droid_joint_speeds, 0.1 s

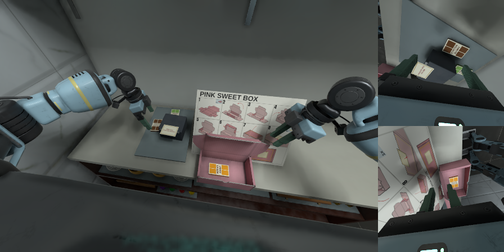R joints 66 52 -42 110 88 -98 -40, 436 -249 1039, 0 34 -94, -100 2 0, 30. L joints 88 48 -80 86 90 -77 -39, 536 265 964, 6 -25 -97, 97 26 -1, 110. Torso joints 496. Base. Head 9 49. Camera 119 12 1418, 65 10 -75, 15 -99 0

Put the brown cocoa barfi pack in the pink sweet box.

[-0.03, 0.00, -0.01, -0.01, -0.01, 0.02, -0.01, 0.72, 0.11, -0.32, -0.05, -1.12, 0.28, -0.15, -1.32, 0.00, 0.007, 0.000, 0.000, 0.00, 0.00, 0.00]
